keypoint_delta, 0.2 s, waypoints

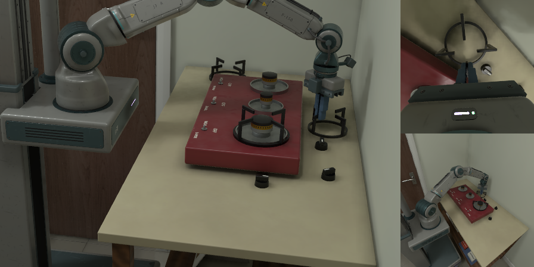R 365 739 1725, 0 100 -1, 57 0 -82, 4. Base. Camera 1627, 1 42 91, 100 -3 0

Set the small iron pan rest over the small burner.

R476423503503501498498501505 B500500500
